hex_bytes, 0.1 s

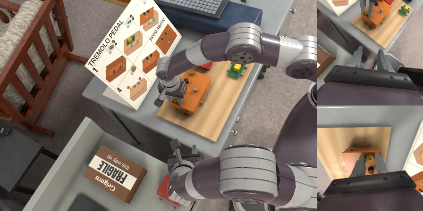R -128 996 511, 0 100 0, -94 0 34, 30. L -87 901 270, -1 73 68, 100 1 1, 44. Base. Camera 1827, -18 88 44, 98 19 0

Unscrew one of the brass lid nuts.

8008008008007F9AE6AD0800800800800800800882800800800
